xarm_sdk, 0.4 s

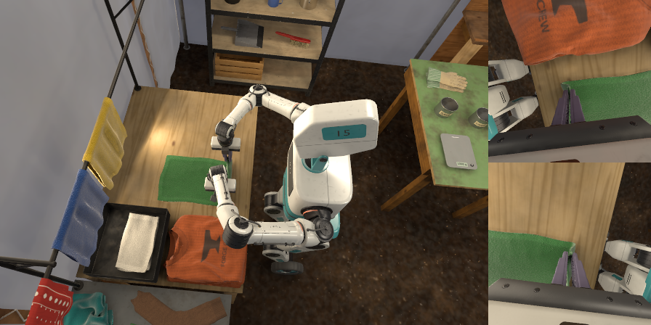R 402 -170 886, -8 0 -100, -100 3 8, 10. L 409 34 885, -7 0 -100, 100 -3 -7, 5. Base. Camera 358 572 2304, -2 -46 -89, -100 -6 6
right.set_servo_cartesian([402.4, -169.7, 885.9, 175.6, -0.2, -91.6])
right.set_gripper_position(68)
left.set_servo_cartesian([408.9, 33.6, 884.7, -175.7, 0.0, 88.4])
left.set_gripper_position(31)
base.move(0.0, 0.0, 0.0)

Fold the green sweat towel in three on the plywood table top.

right.set_servo_cartesian([402.7, -169.5, 885.7, 175.5, -0.2, -91.6])
right.set_gripper_position(54)
left.set_servo_cartesian([409.0, 33.6, 884.5, -175.5, 0.0, 88.4])
left.set_gripper_position(34)
base.move(92.2, -0.1, -0.2)
